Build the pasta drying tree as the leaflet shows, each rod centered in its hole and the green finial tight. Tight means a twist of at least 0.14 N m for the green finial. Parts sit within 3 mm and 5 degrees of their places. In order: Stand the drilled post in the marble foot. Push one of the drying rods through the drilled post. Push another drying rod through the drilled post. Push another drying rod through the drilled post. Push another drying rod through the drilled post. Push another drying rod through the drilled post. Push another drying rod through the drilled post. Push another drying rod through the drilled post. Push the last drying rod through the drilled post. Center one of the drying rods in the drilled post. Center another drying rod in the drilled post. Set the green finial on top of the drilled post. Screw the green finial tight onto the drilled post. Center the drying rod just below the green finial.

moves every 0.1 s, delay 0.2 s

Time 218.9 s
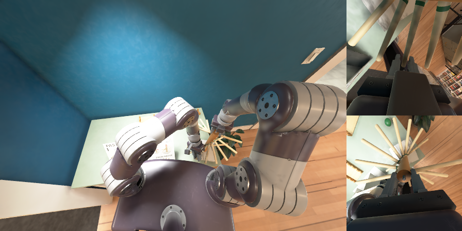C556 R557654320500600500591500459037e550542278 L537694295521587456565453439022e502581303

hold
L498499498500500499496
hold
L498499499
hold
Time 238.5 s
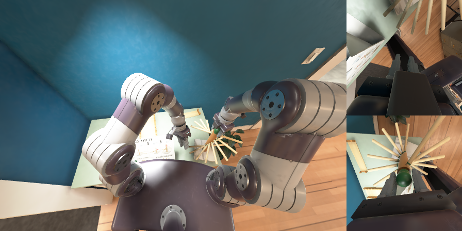C556 R557651320499600499547499411042e550540276 L514663304522587456565453439024e478555299

R500499499501472500500
R499499499500491500500
R499499499
hold
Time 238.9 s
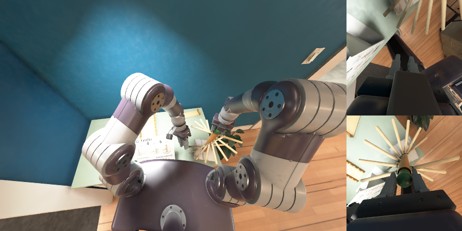C556 R557651320499600499590500457042e550540276 L514663304522587456564453439024e478555299

R499499499500500500491
hold
hold
hold
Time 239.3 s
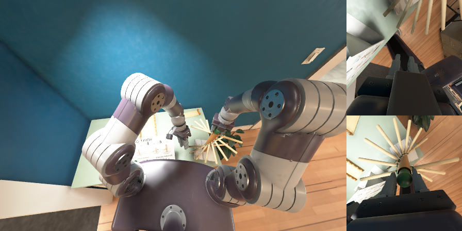C556 R557651320499600499591500460035e550540276 L514663304522587456565453439024e478555299

R499499499500506500497
R499499499500526500500
R500499499500545500500
R500499499500552500500
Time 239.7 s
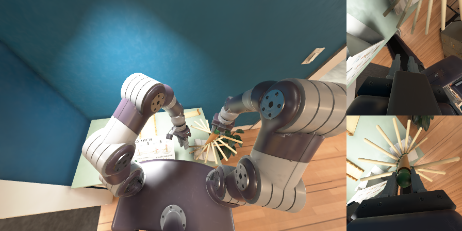C556 R557651320499600499591500458035e550540276 L514663304522587456565453439024e478555299

R499499499500554500500
R499499499499554499500
R499499499499553499500
R499499499500553500500e501498502
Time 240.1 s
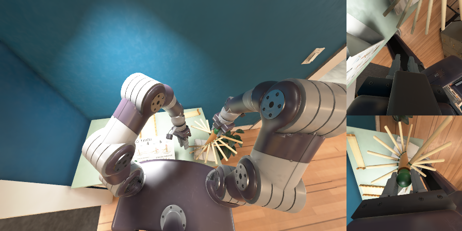C556 R557651320499600499536500407035e550540276 L514663304522587456565453439024e478555299

R499499498500555500500
R500499498499554500500
R499499499499553500500
R499499499499554500500
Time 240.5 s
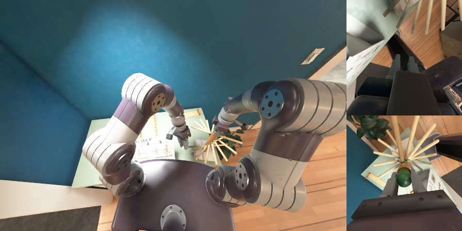C556 R557652320499600499455499411035e550540277 L514664304522587456565453440024e479555299

R499499499500554500500
R499499499500554500500
R499499499500554500500
R499499499500554500500
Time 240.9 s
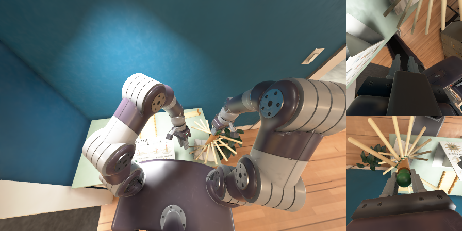C556 R557652320499600499404499472035e550540277 L514664304522587456565453439024e479555299

R499499499500554500500
R499499499499553500500
R500499498499553500500
R500499499500554499500
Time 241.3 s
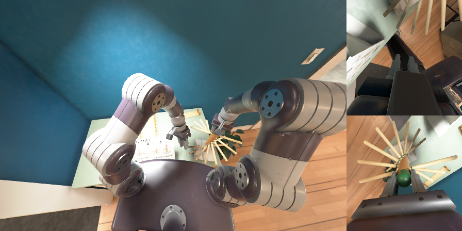C556 R557652320499600499415499553035e550540277 L514664304522587456565453439024e479555299

R499499499500554499500
R499499499500554500500
R499499498500554500500
R499499498499554500500
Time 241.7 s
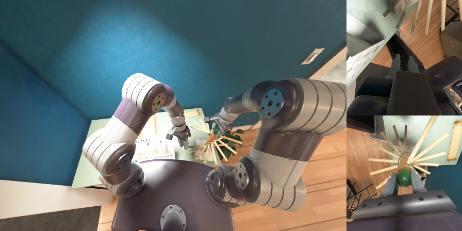C556 R557652320499600499481501598035e550540277 L514664304522587456565453439024e479555299

R499499499499553500500
R499499499499554500500
R499499499500554499500
R499499499500553499500
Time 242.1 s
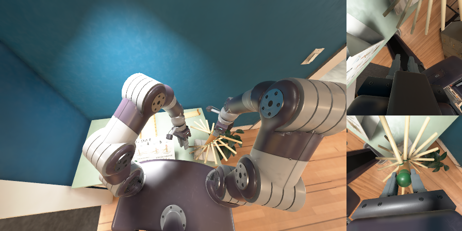C556 R557652320499600499560502580035e550540277 L514664304522587456565453439024e479555299

R499499499500549500500
R500499499500529500497
hold
hold
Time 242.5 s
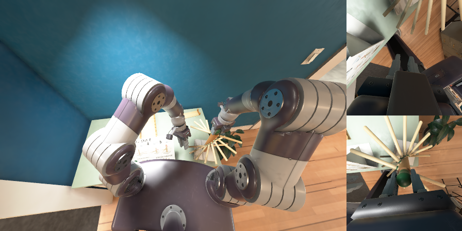C556 R557652320499600499599501513035e550540277 L514664304522587456565453439024e479555299

hold
hold
R499498499500500500507
hold
hold
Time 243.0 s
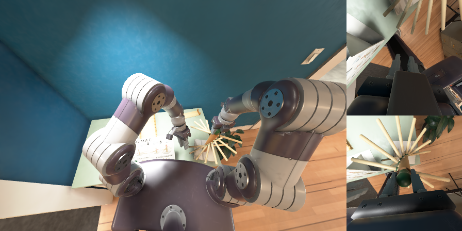C556 R557652320499600499600501505035e550540277 L514664304522587456565453439024e479555299

hold
R499500499500495500500
R499500499500475500500
R499499499500455500500
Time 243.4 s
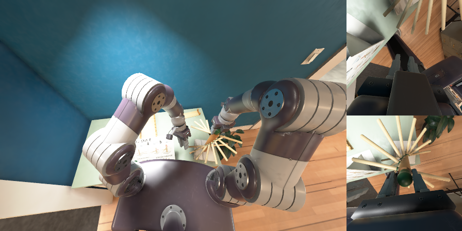C556 R557651320499600499600501505042e550540277 L514664304522587456565453439024e479555300

R499499499501447500500
R500499499501447500500
R500499499500447500500
R499499499500447500500
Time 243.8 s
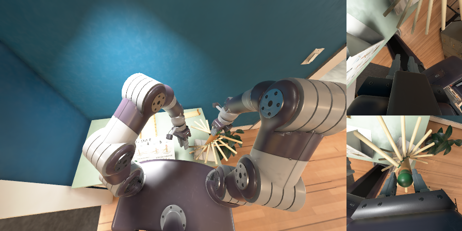C556 R557652320499600499581502559042e550540277 L514664304522587456565453439024e479555299

R499499499500446501500
R499499499500446501500
R499499499501446500500
R499499499501446500500
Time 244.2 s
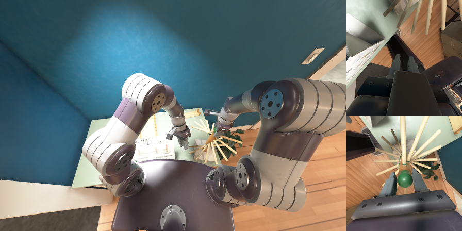C556 R557652320499600499522501598042e550540277 L514664304522587456565453439024e479555300

R500500499500447500500
R500500499500447500500
R499499499500446500500
R499499499500447500500
